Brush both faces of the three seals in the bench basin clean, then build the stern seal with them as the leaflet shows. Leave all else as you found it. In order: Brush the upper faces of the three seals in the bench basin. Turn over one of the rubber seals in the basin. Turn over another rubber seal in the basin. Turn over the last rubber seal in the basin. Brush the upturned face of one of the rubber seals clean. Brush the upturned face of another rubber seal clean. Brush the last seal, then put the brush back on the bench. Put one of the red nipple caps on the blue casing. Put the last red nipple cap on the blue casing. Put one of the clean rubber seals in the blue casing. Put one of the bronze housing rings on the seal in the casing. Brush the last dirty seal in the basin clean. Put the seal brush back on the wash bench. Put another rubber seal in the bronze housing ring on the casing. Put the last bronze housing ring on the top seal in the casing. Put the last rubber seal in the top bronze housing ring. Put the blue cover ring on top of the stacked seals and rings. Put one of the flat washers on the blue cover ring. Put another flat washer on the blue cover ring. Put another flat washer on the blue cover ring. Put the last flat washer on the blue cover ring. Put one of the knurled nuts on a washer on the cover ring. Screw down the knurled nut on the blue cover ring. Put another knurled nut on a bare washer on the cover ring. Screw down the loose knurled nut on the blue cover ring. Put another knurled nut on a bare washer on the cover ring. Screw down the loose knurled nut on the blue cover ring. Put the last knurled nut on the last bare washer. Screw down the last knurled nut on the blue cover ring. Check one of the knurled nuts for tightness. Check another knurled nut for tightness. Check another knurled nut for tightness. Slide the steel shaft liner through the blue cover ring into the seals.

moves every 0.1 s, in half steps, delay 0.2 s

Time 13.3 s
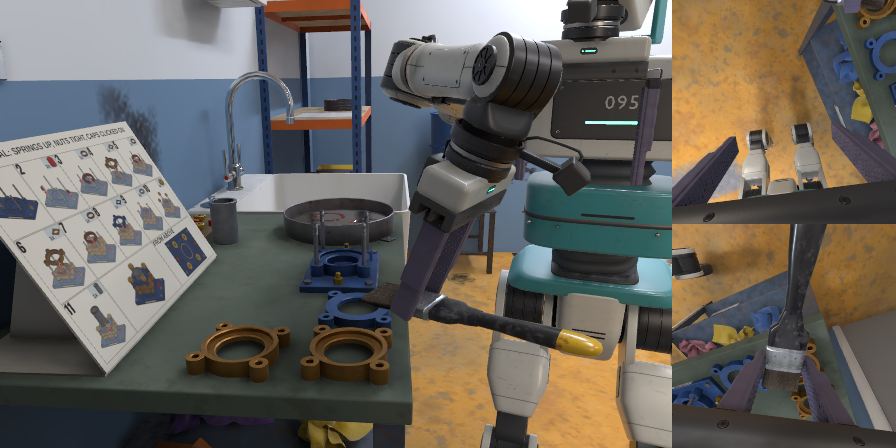C516 R519565390471593523439500421050e527502447 L577537422500600500408500540128e648482401

B504500491
B507500481
R499500501 L499500501 B510500470
B514500460
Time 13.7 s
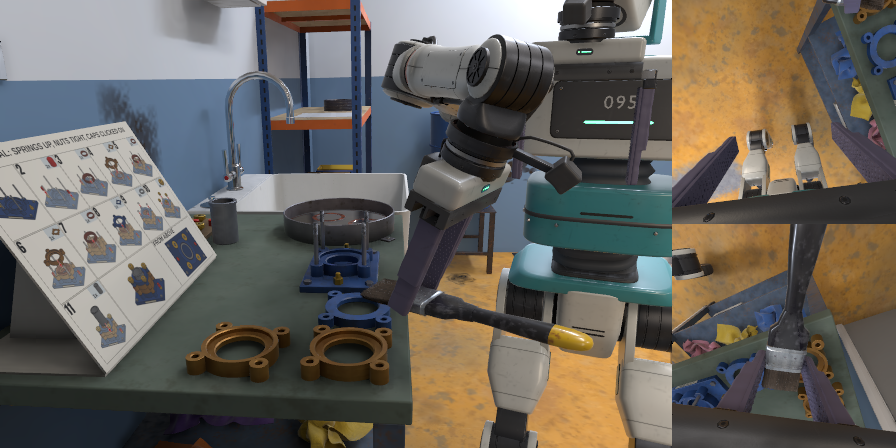C516 R517565392471593523438500422050e528502451 L576537424500600500409500542128e648482403

R499500501 L497500500 B517499450
B519499443
R497500503 B522499436
L500500503 B524498431
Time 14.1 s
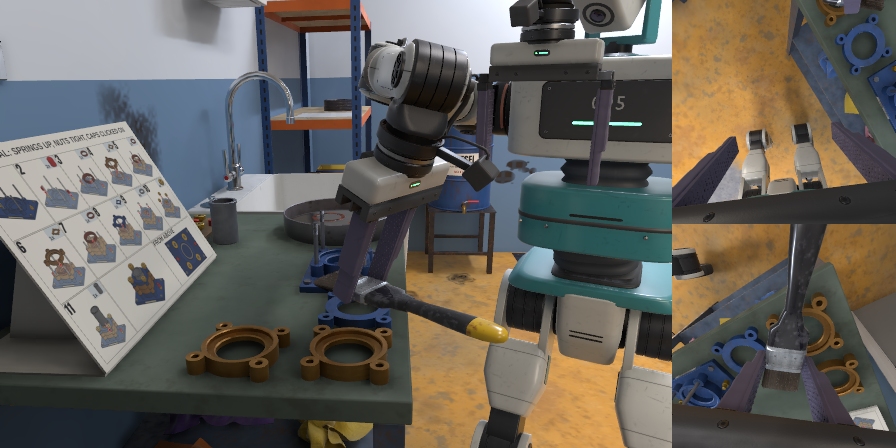C516 R501565403475593527428500431050e519502458 L563537425500600501416500553128e633482396

B525498427
R499500501 B526498424
B527498423
B527498423
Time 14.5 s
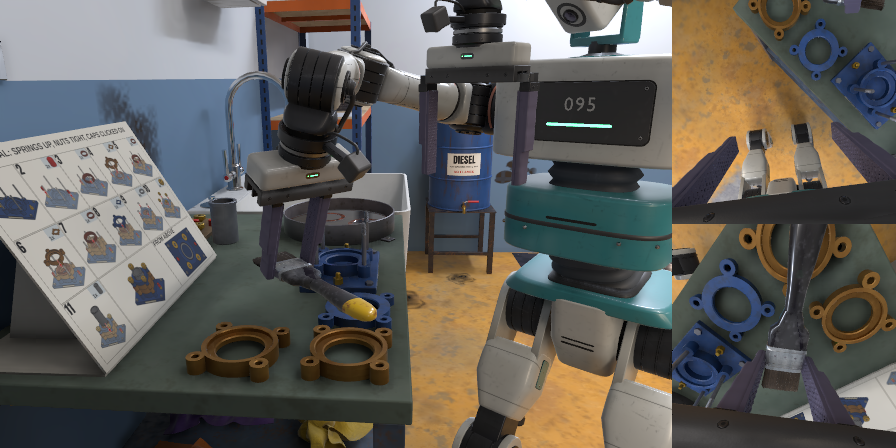C516 R477565424481593532414501448050e507502473 L542537433500600500429500571128e606482389

B526498425
B524498429
B523499434
R501500499501500501500 B521499440
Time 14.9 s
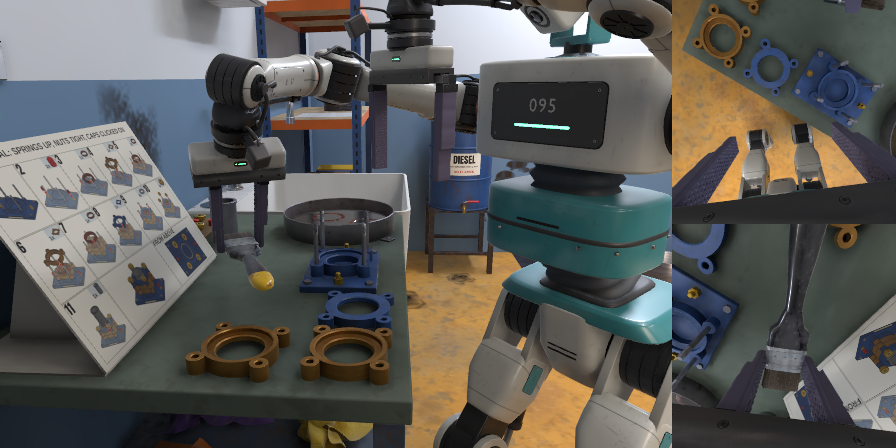C516 R456565452489593535405501470050e498502493 L522537445500600500448500585128e573482387

B518499448
B515499456
B512500465
R501498499 L501500499 B508500476
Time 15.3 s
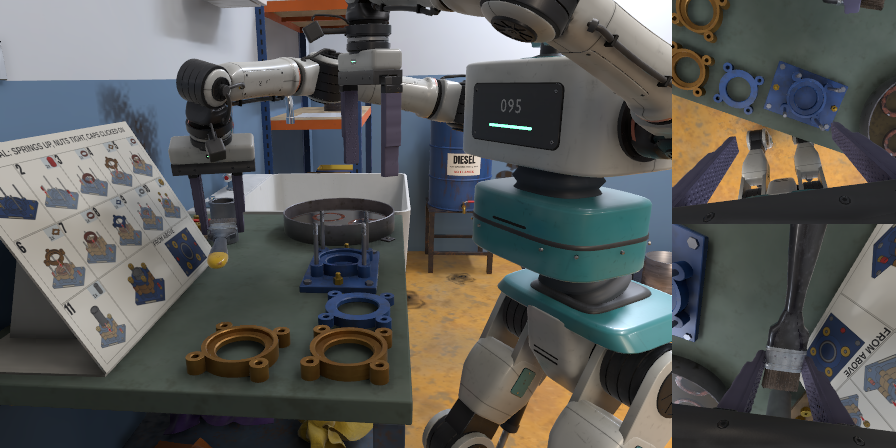C516 R446565475495593537401500487050e494502509 L510537457500600500464500593128e548482392

R500498497 B505500487
R501498496
L500500497
hold
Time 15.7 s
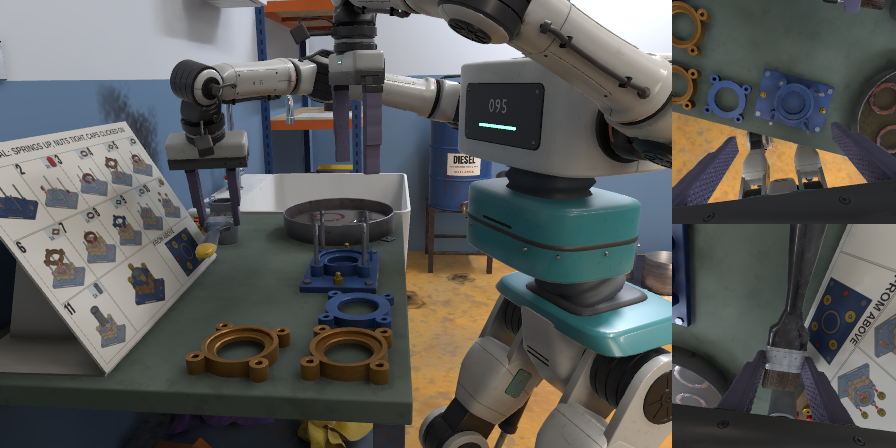C516 R443565484498593537400500494050e493502516 L506537462500600500470500595128e538482395

hold
hold
R512474521496512507500
R525452543488522514500
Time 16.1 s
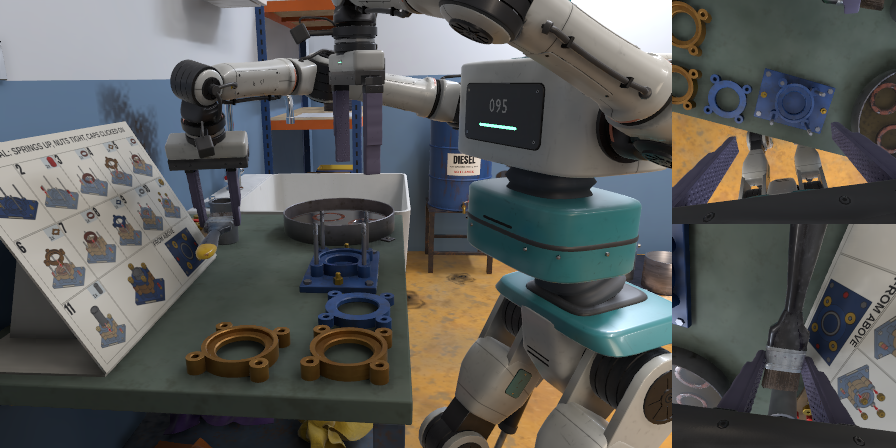C516 R444565483498593537400500493050e493502515 L506537461500600500470500595128e538482394

R534462559477524517500
R540488567470524518500
R541500571463524519500
R547502574456524520500
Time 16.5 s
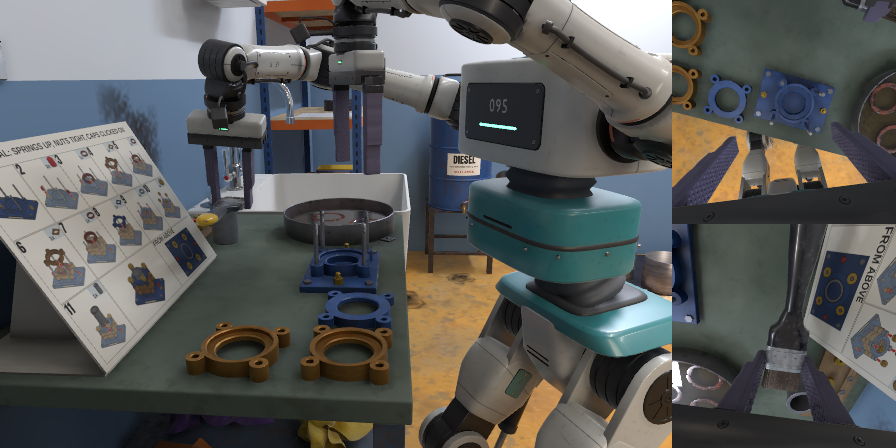C516 R448559491493595529401491506050e494496534 L506537461500600500470500595128e538482394

R550502574447522520500
R547502572446518519500
R543502567445514517500
R541502563445510515500
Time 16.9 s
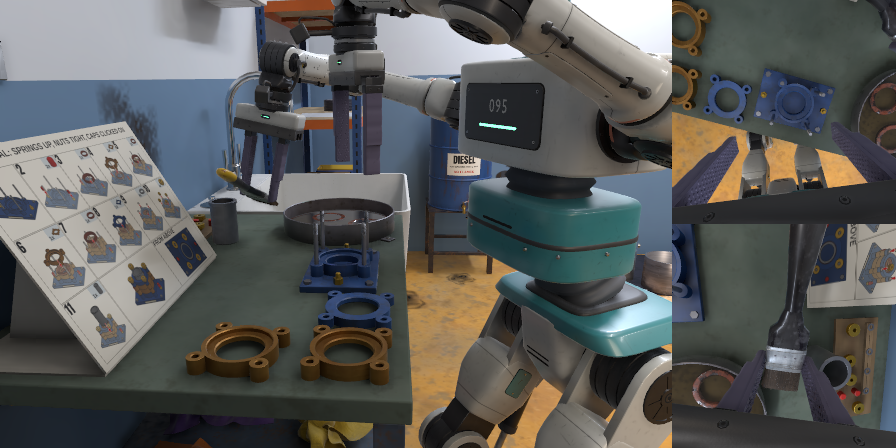C516 R459559509477597494407480531050e507501573 L506537461500600500470500595128e538483394

R541500563443510513500
R543498562440508513500
R541496560440506513500e678578534
R539504560442504512500
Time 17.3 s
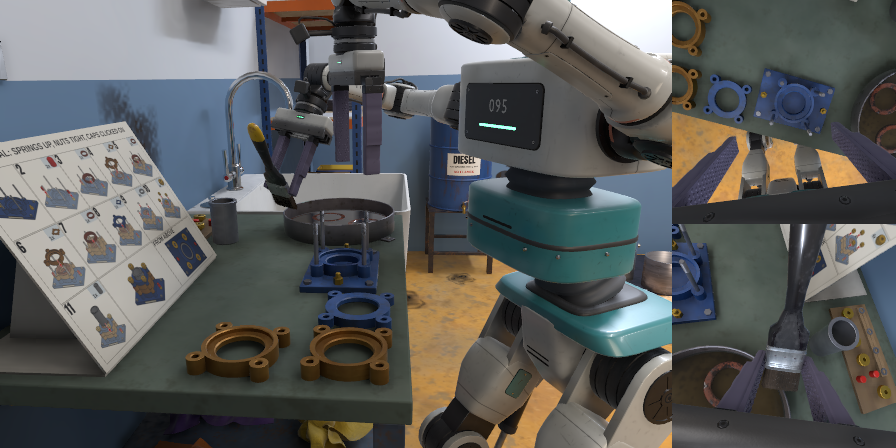C516 R468559523464583457412486546050e541518601 L506537461500600500470500595128e538483394

R534516556443502510500
R525538540460500508500
R510562516e531530489
R503544492497500500500e504512496
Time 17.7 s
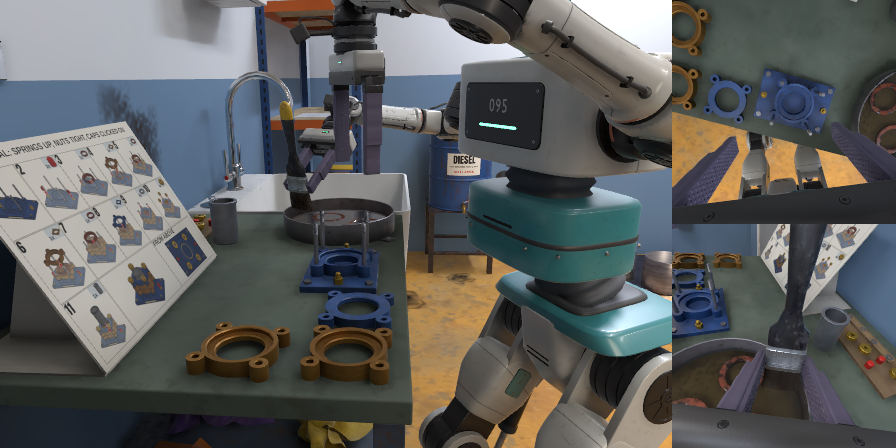C516 R476561534456557430414498552050e576534604 L506537461500600500470500595128e538482394

R502494476499500501500e500502500
R505474451496500504500e496496501
R506488422491500506500e490500501
R506508425490500504500
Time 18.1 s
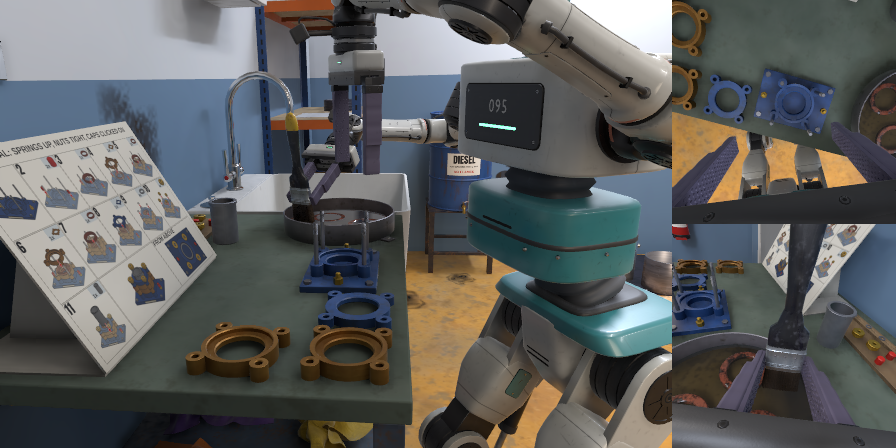C516 R477566533455549426414500552050e580538602 L506537461500600500470500595128e538482394

R505520453493500504500
R503518480
R502508493
hold
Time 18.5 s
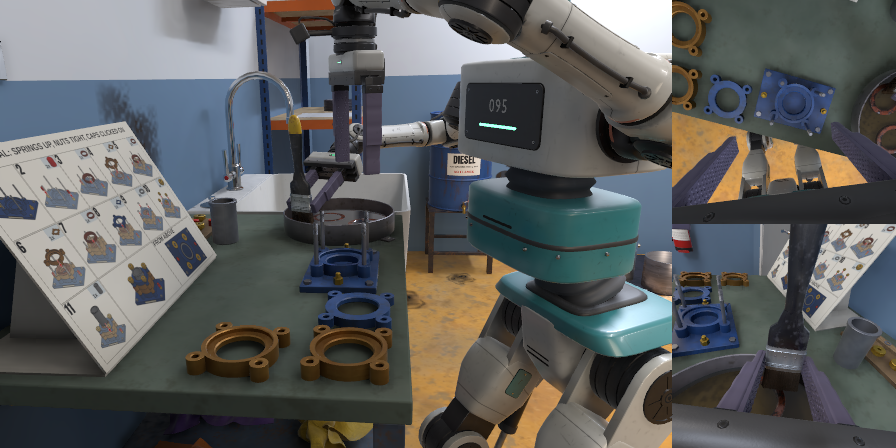C516 R478568520453543423415500552050e578538602 L506537461500600500470500595128e538482394

hold
R506506497500498497500
R521504488497498491500
R541502474493498487500
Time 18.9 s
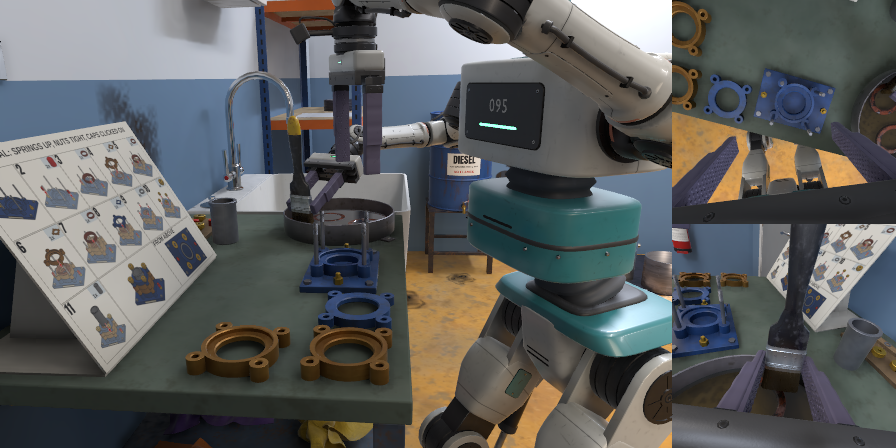C516 R478568519453543423415500552050e578538602 L506537461500600500470500595128e538482394

R561502463499500496500
R567504463507500507500e555496488
R521504490510498510500e521498496
R463502522507498510500e476506504
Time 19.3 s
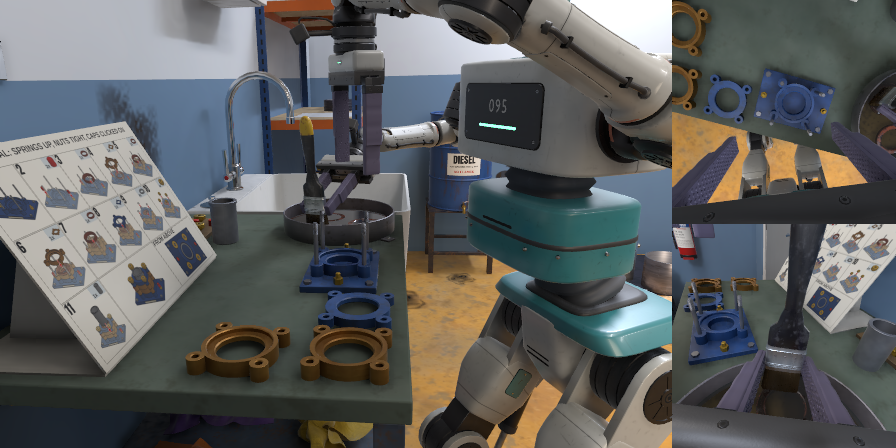C516 R488568513454543422415502552050e583537602 L506538461500600500470500595128e538482394

R433504540501498501500e450508509
R437504541497500491500e448502509
R480504514496502487500
R530502482493502487500
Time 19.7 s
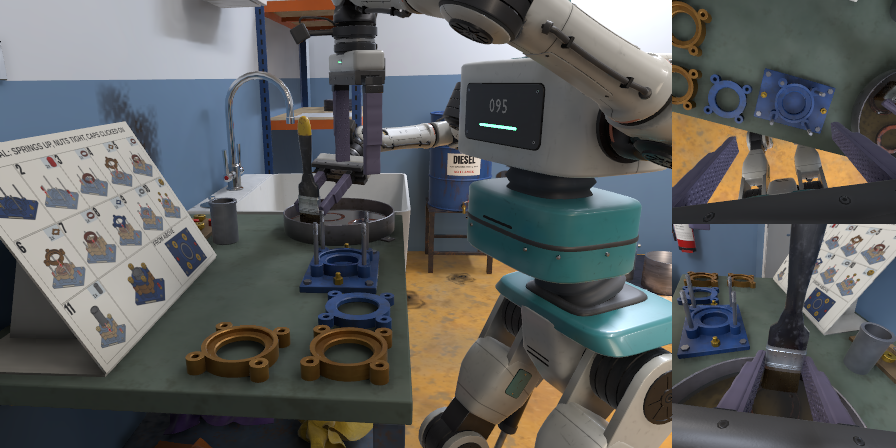C516 R481568517454543422414499551050e582538602 L506537461500600500470500595128e538482394

R567502460499502496500
R571504459507500507500e557492490
R521504488510498513500e523500495
R464502523507496510500e477510502
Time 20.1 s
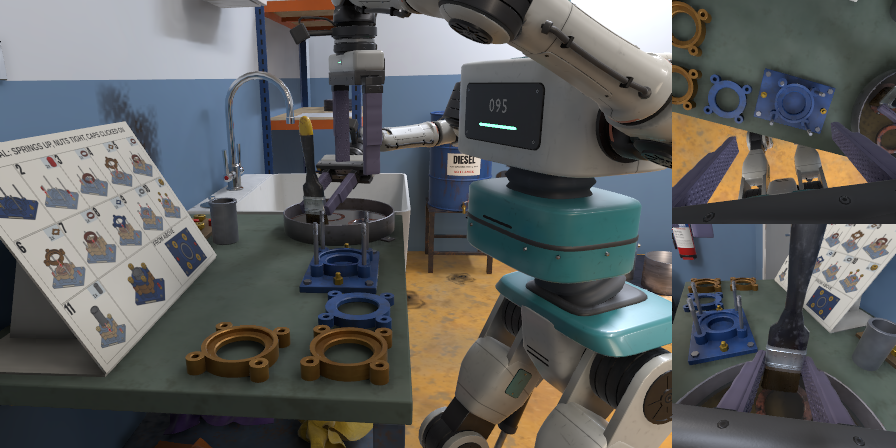C516 R488568513454543422415503552050e583537602 L506537461500600500470500595128e538482394

R434504541501498499500e448508509
R436504540496502490500
R480504514495502489500
R530502482495502489500
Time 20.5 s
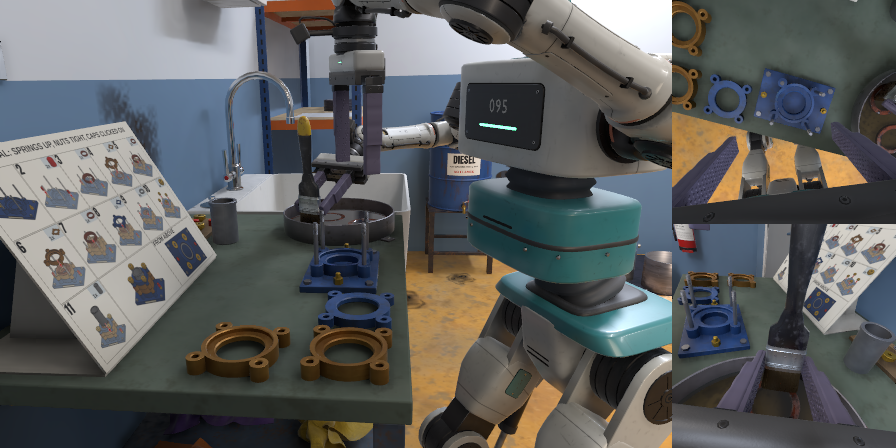C516 R481568517454543422414500551050e582538602 L506538461500600500470500595128e538482394

R566502462500502497500
R571504459508498506500e555492491
R521504488510498510500
R463502522507498510500
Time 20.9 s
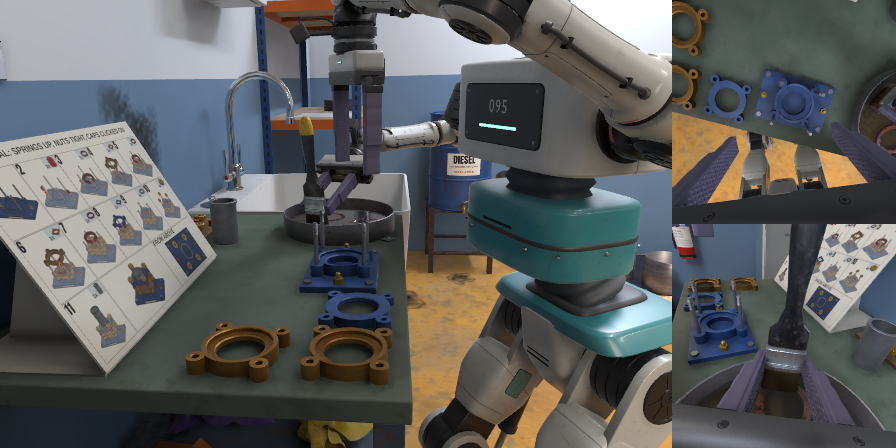C516 R486568515454542422415503552050e584537602 L506537461500600500470500595128e538483394

R433504540501498501500
R436504540496500490500
R479504515493502487500
R530502482495502489500
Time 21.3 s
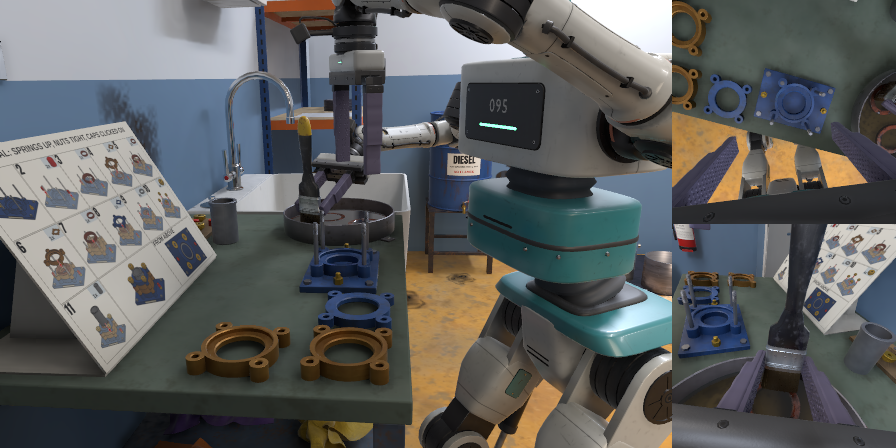C516 R481568517454543422414499551050e582538602 L506537461500600500470500595128e538482394

R566502462500502497500e547498491
R571504459506500506500
R521504488508498511500
R463502522508498511500
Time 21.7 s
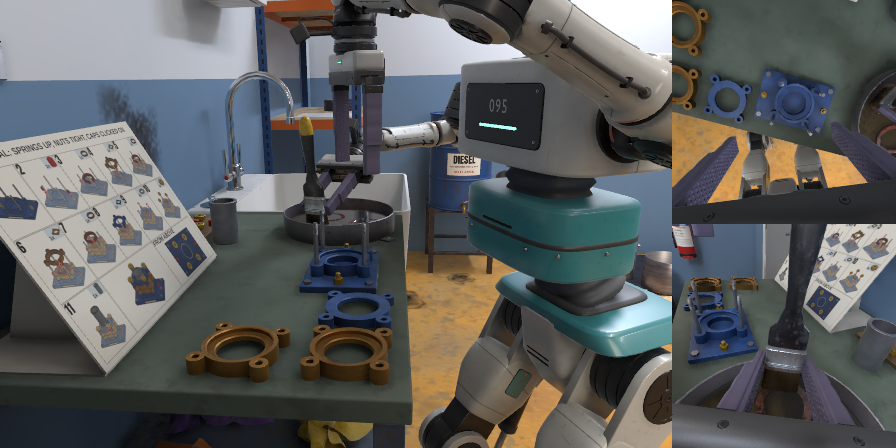C516 R488568513454543423415502552050e584537602 L506537461500600500470500595128e538482394

R433504540501498501500
R436506540496500490500
R479504515495502486500e476500504
R529502484496502487500e516498499
